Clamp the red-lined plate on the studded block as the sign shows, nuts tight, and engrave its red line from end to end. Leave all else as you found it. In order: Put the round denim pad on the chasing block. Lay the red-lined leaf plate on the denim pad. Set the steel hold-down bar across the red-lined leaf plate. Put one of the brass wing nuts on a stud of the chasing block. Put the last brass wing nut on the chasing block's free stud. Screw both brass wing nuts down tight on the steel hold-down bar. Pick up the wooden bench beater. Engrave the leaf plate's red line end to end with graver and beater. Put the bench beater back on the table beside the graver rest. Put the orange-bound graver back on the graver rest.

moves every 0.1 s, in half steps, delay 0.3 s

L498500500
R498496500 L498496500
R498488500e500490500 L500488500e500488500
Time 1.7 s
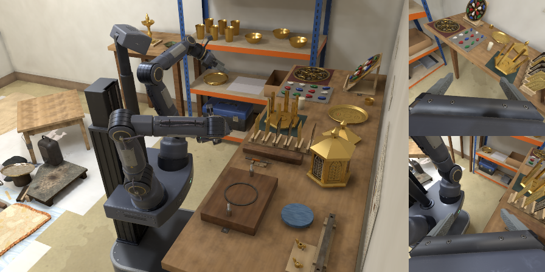C533 R491710566495565576596483520110e417662515 L509691693579561506516489402110e426661621

R498476502e500476500 L500476502e500476500
R500466502e500464500 L498466502e500464500
R500458500e500460500 L498458502e500460500
R500448500e500456500 L498448500e500456500
R498448500e498456500 L498448500e500456500
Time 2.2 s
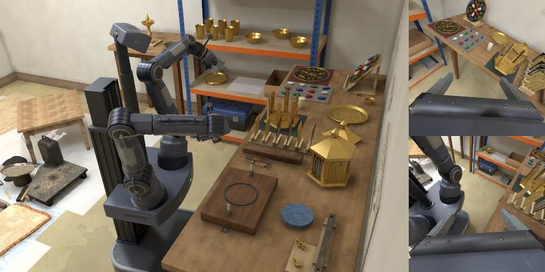C533 R491706566495565576596483520110e416658515 L510688693579561506516489402110e426657621

R498448500e498456500 L498448500e500456500
R498456500e500458500 L498456500e500458500
R498458502e500458500 L500460500e500458500
R498458502e500456500 L500458500e500456500
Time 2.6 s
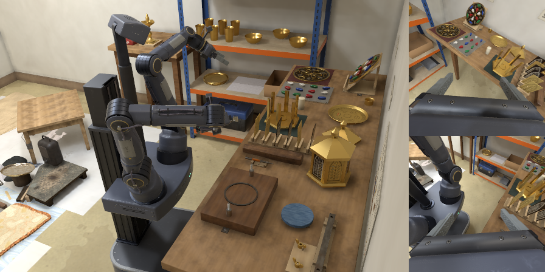C533 R491696566495565576596483520110e416649515 L509677693579561506516489402110e426648621

R498456500e500456500 L498456500e500456500
R500454500e500456500 L498452500e500456500
R500458500e500458500 L498458502e500458500
R498456502e500458500 L500458502e500458500
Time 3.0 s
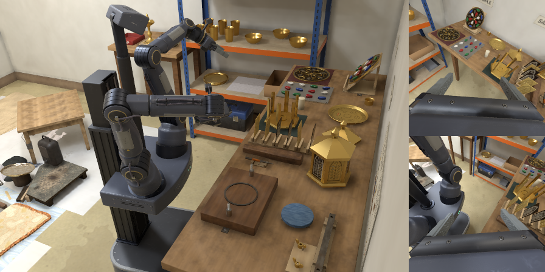C533 R491687566495565576596483520110e416640515 L510668693579561506516489402110e426639621

R498458502e500458500 L498460502e500458500
R498460500e500458500 L498458500e500458500
R498456500e500456500 L498454500e500458500
R498456500e500456500 L500456500e500456500
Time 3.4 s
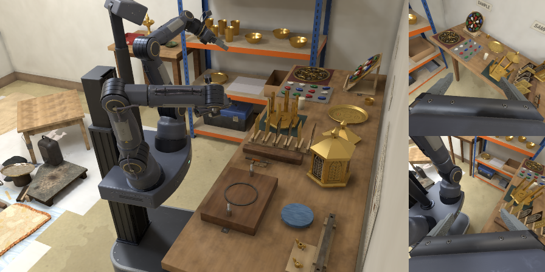C533 R491677566495565576596483520110e416631515 L510659693579561506516489402110e426630621

R500460500e500458500 L498460500e500458500
R500458500e500458500 L498458500e500458500
R498458502e500458500 L498458502e500458500
R498458502e500456500 L498458502e500456500
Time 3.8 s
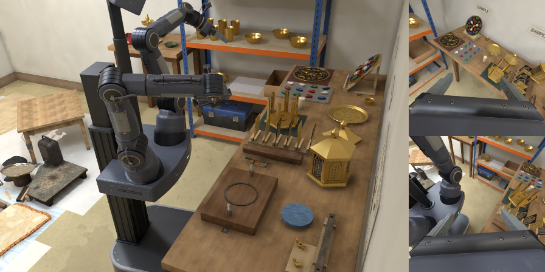C533 R491669566495565576596483520110e416622515 L510650693579561506516489402110e426621621

R498466500e500456500 L498466500e498458500
R500476500e502466500 L500476500e498466500
R498488500e500482500 L500488500e500482500
hold
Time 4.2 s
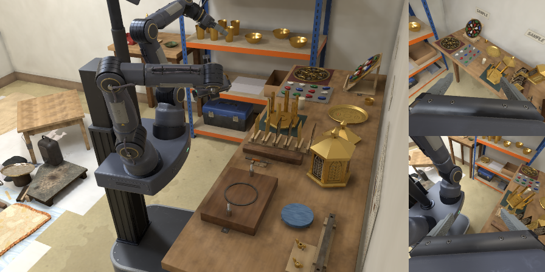C533 R491660566495565576596483520110e416613515 L509642693579561506516489402110e426612621

hold
hold
hold
L498498502 B502500499
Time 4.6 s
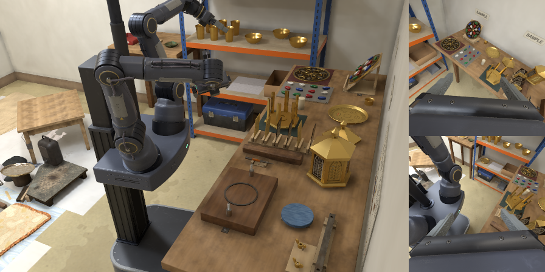C533 R491658566495565576596483520110e416611515 L510640693579561506516489402110e426610621

B511500495
B525501488
R506500499 B540501481
B551502475
B557502472
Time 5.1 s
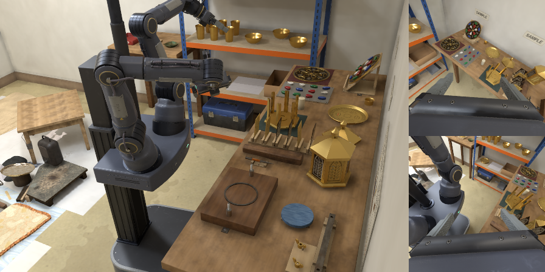C533 R492658564496565576597483519110e419611514 L512639691579561505515489402110e430610620

B559501471
B554501474
B545501478
B532501484
